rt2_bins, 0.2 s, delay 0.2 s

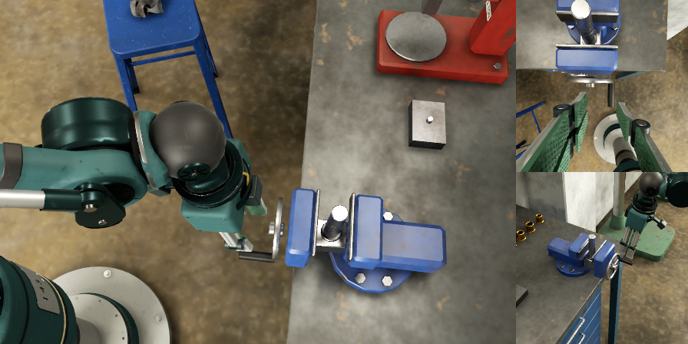R 526 -245 185, 13 -12 -98, -71 -71 0, 51. Camera 402 -443 957, 24 31 -92, 78 -62 -1

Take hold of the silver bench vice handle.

0 126 122 98 123 123 128 175
